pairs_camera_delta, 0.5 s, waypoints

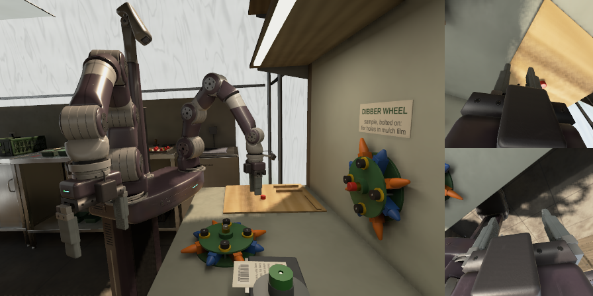R -245 175 438, 5 99 14, -42 15 -89, 94. L 136 174 897, 4 99 14, -27 -12 96, 35. Base. Camera 403, -4 -99 -15

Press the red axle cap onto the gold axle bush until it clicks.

R: position x=+1 y=+0 z=+1 rotation rx=-0.1 ry=+0.0 rz=+0.1 | L: position x=+56 y=+16 z=+127 rotation rx=+0.1 ry=-11.4 rz=-2.0 | base forward=+0 left=+0 turn_left=+0.0
